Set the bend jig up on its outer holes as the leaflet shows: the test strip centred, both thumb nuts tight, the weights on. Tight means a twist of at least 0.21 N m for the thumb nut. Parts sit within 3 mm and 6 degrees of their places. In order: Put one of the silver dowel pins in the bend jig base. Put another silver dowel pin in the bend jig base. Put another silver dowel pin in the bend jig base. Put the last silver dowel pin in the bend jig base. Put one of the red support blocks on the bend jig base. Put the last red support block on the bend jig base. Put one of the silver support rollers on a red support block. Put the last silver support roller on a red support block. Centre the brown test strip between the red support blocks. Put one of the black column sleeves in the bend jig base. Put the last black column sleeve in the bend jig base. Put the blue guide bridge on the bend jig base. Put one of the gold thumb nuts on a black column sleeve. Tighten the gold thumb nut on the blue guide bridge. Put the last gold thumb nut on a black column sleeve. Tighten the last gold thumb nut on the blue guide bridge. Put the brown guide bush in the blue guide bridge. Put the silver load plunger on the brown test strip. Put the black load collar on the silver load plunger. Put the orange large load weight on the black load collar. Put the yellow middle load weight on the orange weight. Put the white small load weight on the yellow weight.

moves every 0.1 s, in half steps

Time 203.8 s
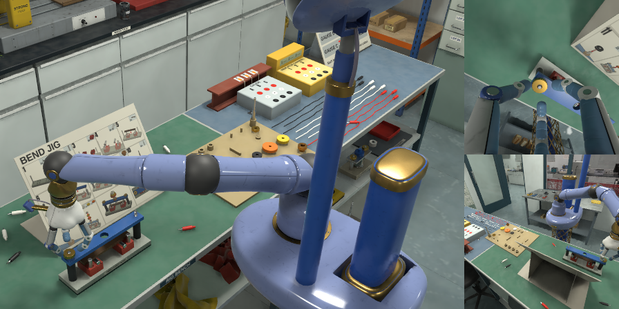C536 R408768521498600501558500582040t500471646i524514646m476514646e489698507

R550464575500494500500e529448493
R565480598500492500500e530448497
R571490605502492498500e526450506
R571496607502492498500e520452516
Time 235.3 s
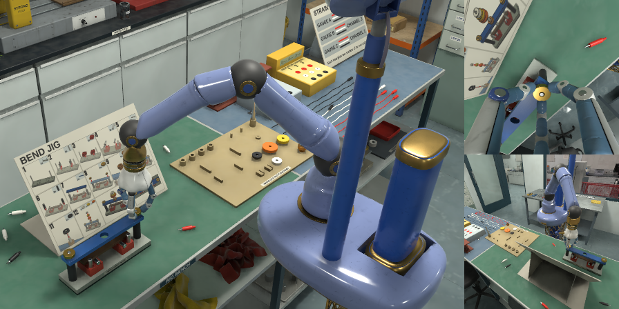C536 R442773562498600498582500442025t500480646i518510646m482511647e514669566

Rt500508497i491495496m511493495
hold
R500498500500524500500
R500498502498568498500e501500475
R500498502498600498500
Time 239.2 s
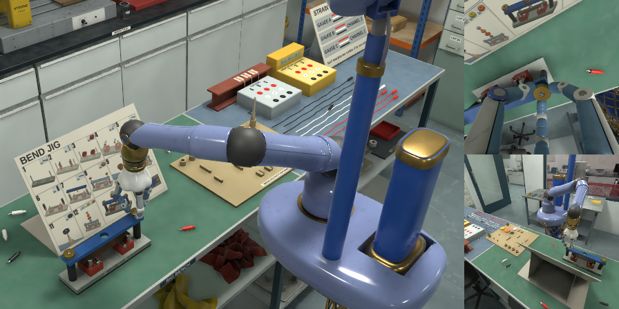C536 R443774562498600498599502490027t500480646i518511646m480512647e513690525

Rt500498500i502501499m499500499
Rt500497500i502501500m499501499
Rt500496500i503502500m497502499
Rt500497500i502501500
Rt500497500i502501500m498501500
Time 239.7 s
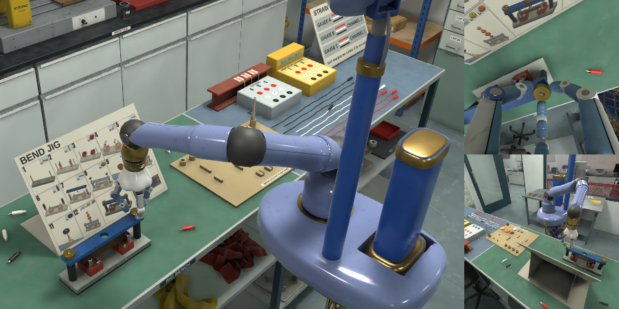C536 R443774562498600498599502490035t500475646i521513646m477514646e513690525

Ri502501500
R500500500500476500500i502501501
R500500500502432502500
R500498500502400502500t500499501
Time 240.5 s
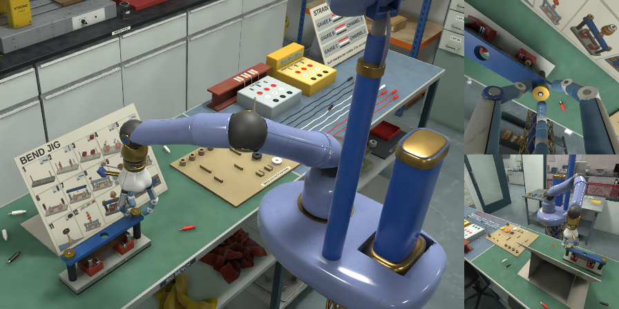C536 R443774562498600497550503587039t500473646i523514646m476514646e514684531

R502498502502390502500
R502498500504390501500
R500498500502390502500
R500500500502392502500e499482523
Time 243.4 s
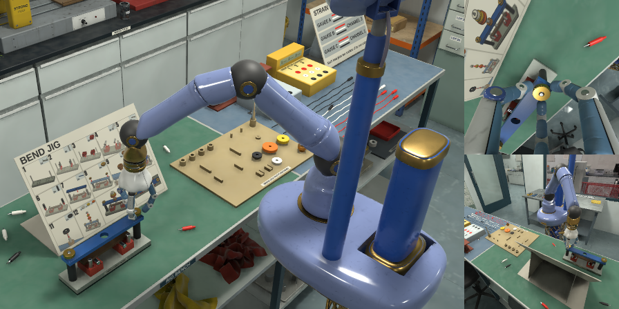C536 R443774562498600498581500441033t500476646i521512646m479512646e514669565

Rt500504500i496498500m503498500
R500500500500524500500t500504500i497498500m503498500
R500500502498568498500m503498500
R500500502498600498500t500502499i496498498m504498499
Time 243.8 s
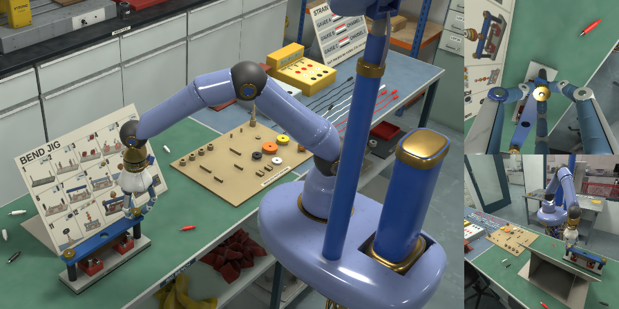C536 R443774562498600497565500424027t500479647i519510647m481512647e514669563

R500500500498610498500t500507496i490495495m509494495e500506465
R500500500498610498500t500512494i484492491m515490491
R498500500498610498500i484492492m515489492
R498498502498610498500m513490493
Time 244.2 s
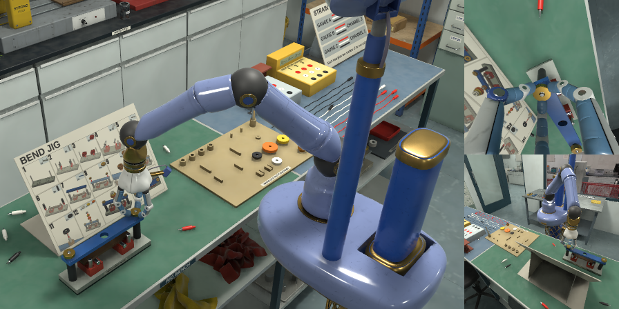C536 R443774561498600498479497402024t500481645i518510646m483511645e514670557

R500498502498610498500t500510496e501508467
R500498502498610498500i484493492
R498498502498610498500
R498498502498612498500
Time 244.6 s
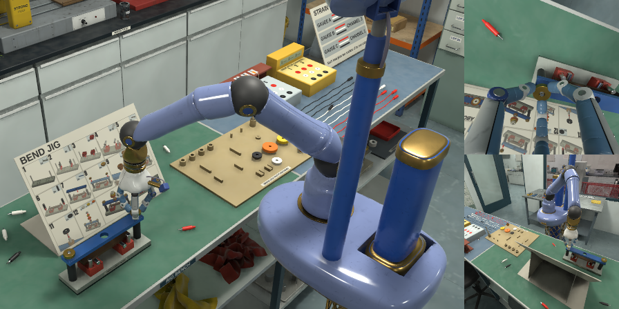C536 R443774561498600498414497449024t500480646i518509646m483511645e514672550

R498498502498610498500e501512467
R498498502498610498500
R499498504498610498500
R499498504498610500500
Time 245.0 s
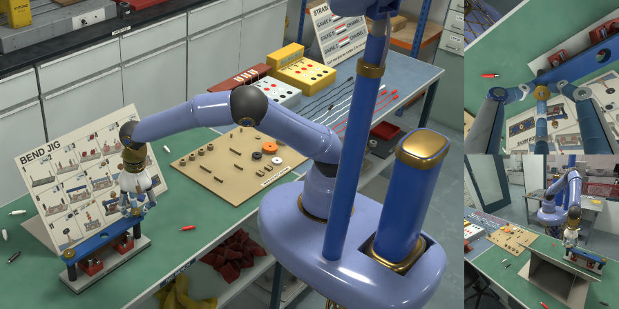C536 R443774561498600497404499529024t500480646i518509646m483510645e514674544

R501498504498610500500e501516469
R501498504498612498500
R499498504498612498500
R501496504498610500500t500512495i484495493m512491494
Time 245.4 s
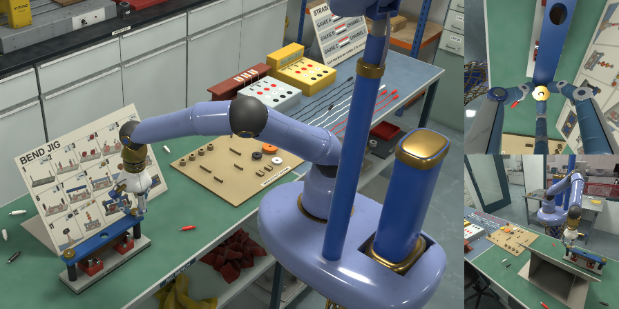C536 R443775561498600498456501590024t500479646i517509646m482509645e514678538

R501498504498610500500e502520471
R501498504496610499500
R500498502498610498500
R500498502498610498500
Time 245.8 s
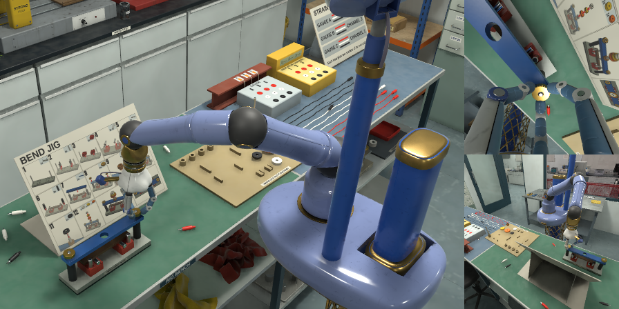C536 R443775561498600498536503593024t500479646i516510646m481509646e514682532

R500498502498610498500i487494493m514493493e500524473
R500498502498610498500
R500498502498610500500
R500498502498610500500e501522479
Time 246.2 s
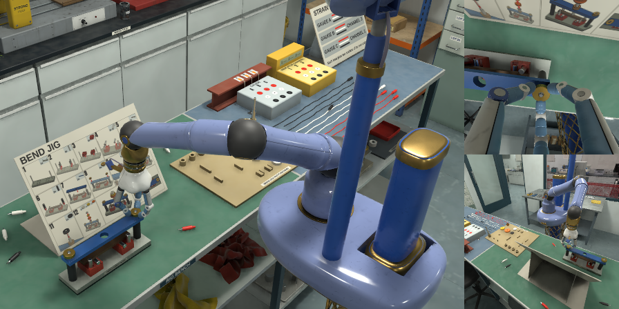C536 R443775562498600498593503537024t500480646i516510646m481509646e514687528

R500498500496610499500i488492493m516492492
R500496500498586498500
R500496502500542500500
hold
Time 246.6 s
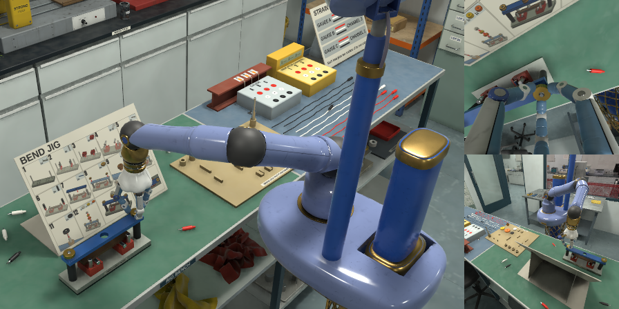C536 R443775562498600498599502488024t500481646i516510646m481510646e514691525

R500498502500500500500
hold
R500496500t500505498i493496497m508495497
Rt500499500i500500501m501500500
Ri501500500m499500500
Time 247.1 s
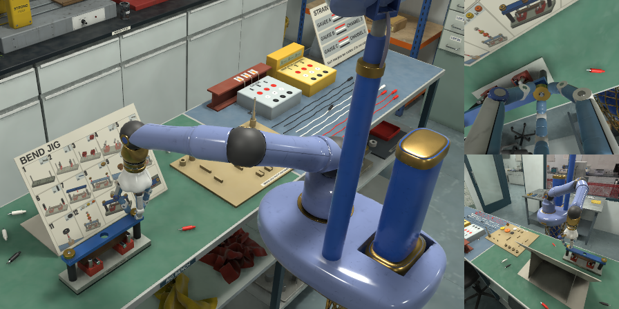C536 R443775562498600498599502488026t500480646i517511646m481511647e514690525

Rt500499500i501501500m499501500
Rt500498500i501501499m499501499
Rt500497499i502501499m498501499
Rt500496499i503501499m497502499
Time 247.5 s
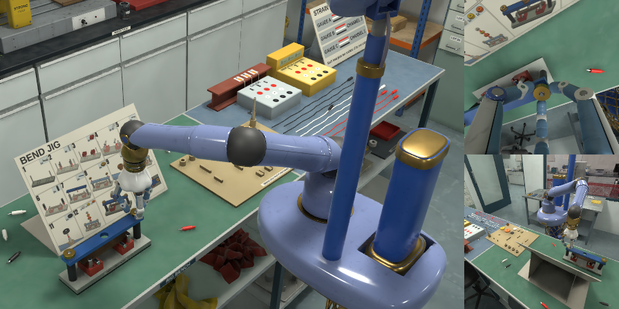C536 R443775562498600498599502488030t500477646i519512646m479512646e514690525

Rt500497500i503501500m497501500
Rt500498501i503501501m499501501
Rt500498501
R500498500500474500500i502501501
R500498502502428502500e502488508
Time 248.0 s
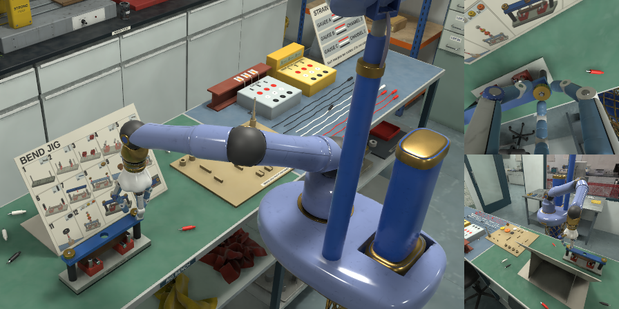C536 R443775561498600498600502496037t500474646i522513647m477514647e514690526

R500500502502396502500
R502500500504384501500
R500498502504382501500e502476518
R500498502502384502500
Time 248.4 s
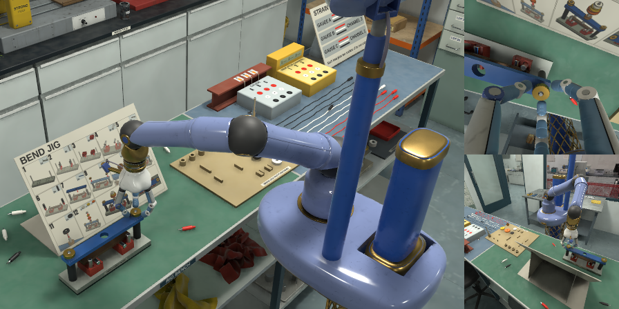C536 R443774562498600498571503570037t500473647i523513647m477514647e514685529

R500500500502384502500
R500498500502382502500e503480522
R502498500504382501500
R500500500504384501500
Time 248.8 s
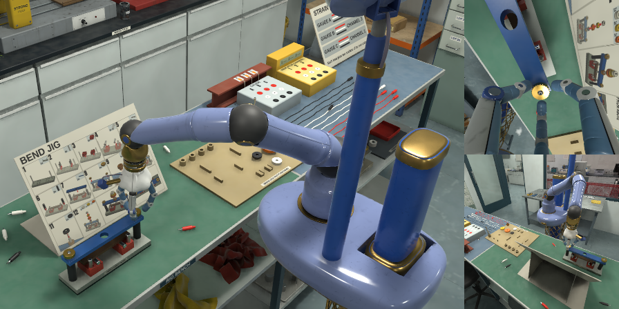C536 R443774562498600498492502600037t500473647i523513647m477514647e514681534

R500498502502384502500
R500500502502384502500e500480527
R500500500502384502500
R500500498502382502500
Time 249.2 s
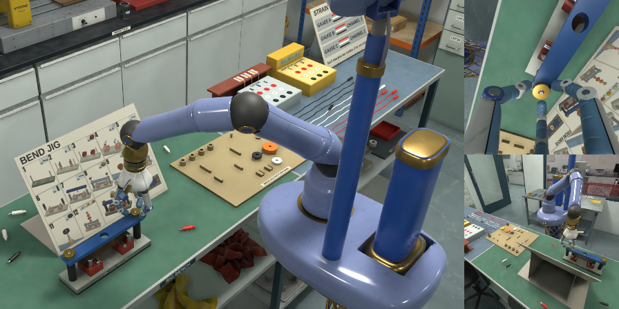C536 R443774562498600498418499558037t500473647i523513647m477514647e514676540

R500498500502382502500e500486529
R500498500504384501500
R500500500504384501500
R500498500502384502500
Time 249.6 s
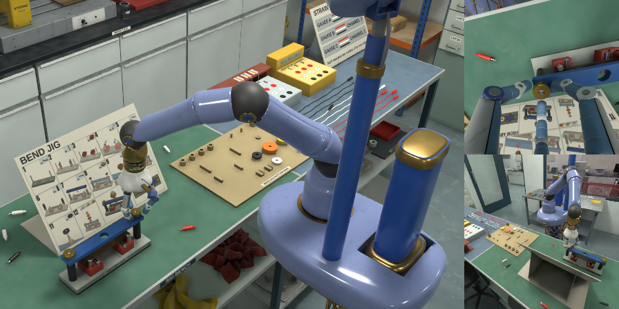C536 R442774562498600498403497475037t500473647i523513647m477514647e514673547

R502500502502382502500e498488529
R502500500502384502500
R502500498504384501500
R500498500504384501500
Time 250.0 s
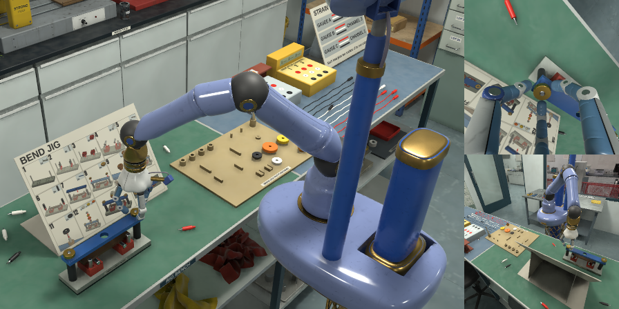C536 R443774562497600498457497410037t500473647i523513647m477514647e514670554

R500498500502408500500
R500500500500456500500
R500500500
R500500500500500500500
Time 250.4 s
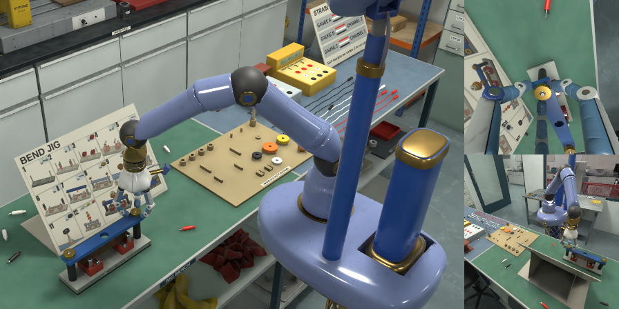C536 R442774562498600498498498400037t500473647i523513647m477514647e514669558

R500500500
Rt500505500i495497500m505497500
R502504498
Rt500505500m505497500
R502502500t500505500i495497500m505497500
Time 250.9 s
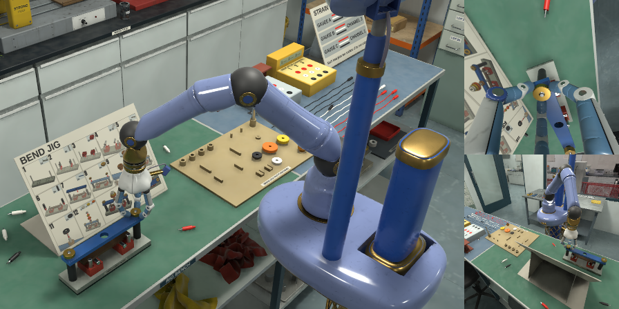C536 R443774561498600498497498400028t500478647i519511647m481511647e514670557

Rt500505500i499499500m501499500e500500492
Rt500506497i491495495m510494495
Rt500519490i475486484m526485483
Rt500528482i464479471m537479470
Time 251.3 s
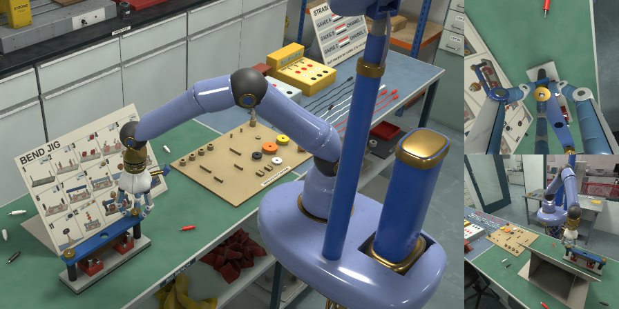C536 R443774561498600498497498400025t500480647i517510647m482510647e514670556

R500500500500526500500t500530481i463479469m538478468
R500498500498572498500t500530480i462478467m539478466
R500498500498604498500t500528482i464480470m536478469
R500498500498614498500t500529481i463479468m537478468
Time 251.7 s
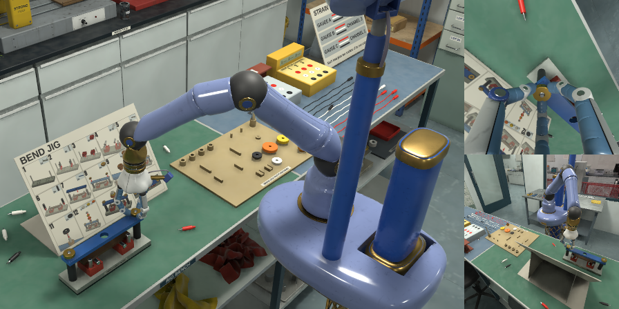C536 R443775561498600498454497411022t500482645i517509646m484511646e514671553

R500498500498618498500t500530480i461479466m538477466e502510465
R500498500498618498500
R500498500498616498500
R500498502498616500500e503514467
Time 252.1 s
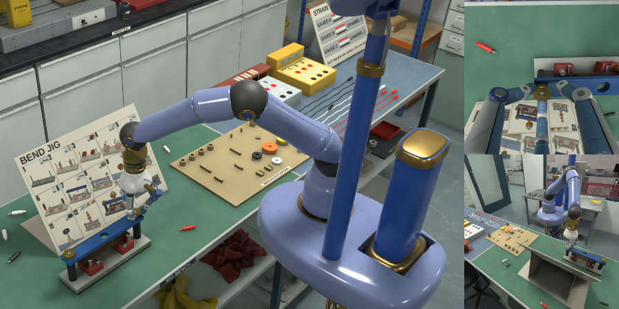C536 R443775561498600498402498478022t500482645i517509646m484511646e514673547

R498498502498616500500
R498498502496616499500
R498498502496616499500e499518469
R498496502498616498500
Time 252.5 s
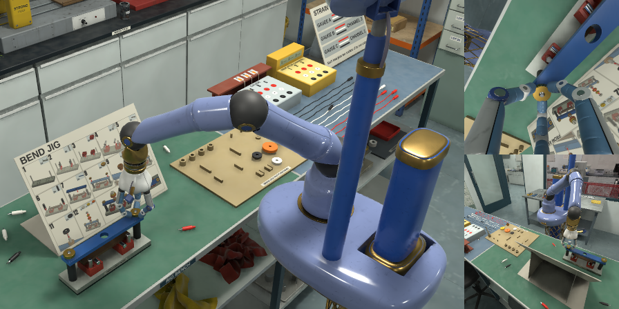C536 R443775561498600497414500552022t500481645i517509646m484510646e514677540

R498496502498616498500i460480466m536476467
R498498502498618498500
R498496502498618500500e500522471
R498496502498616500500
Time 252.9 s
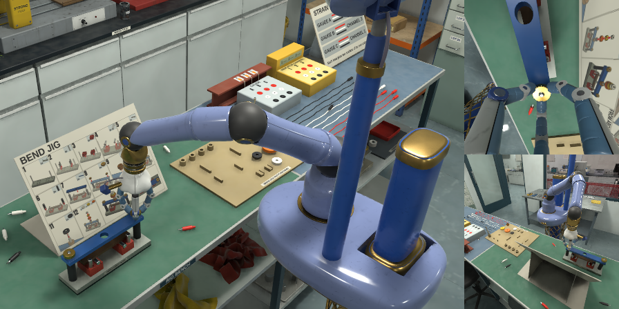C536 R443775561498600498495502600022t500481645i517509646m484510646e514681534

R498496502496616501500
R498496502496616499500e499522478
R498496502498592500500
R498496502500546500500i459483466
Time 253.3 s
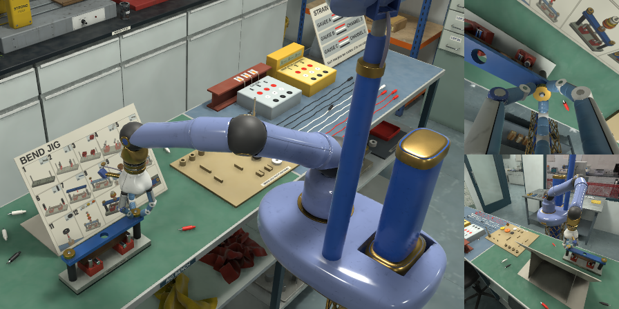C536 R443776561498600498568503574022t500481645i519506646m486513645e514686529

Ri457485466m533472468
hold
hold
R497496505498520502500i456487465m531471468
